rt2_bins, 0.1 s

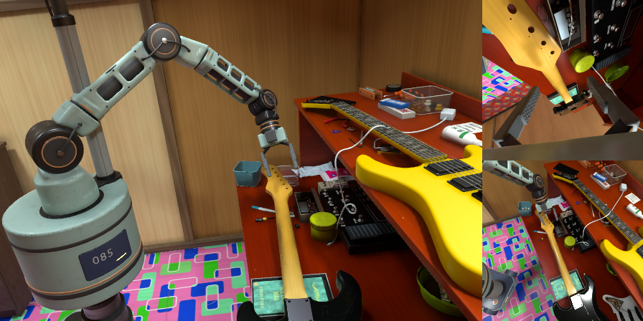R 392 523 179, 49 -29 -82, 78 56 28, 80. Camera 1031 -352 704, -62 67 -41, 76 65 -10

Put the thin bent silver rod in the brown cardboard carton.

0 128 128 128 128 128 128 0
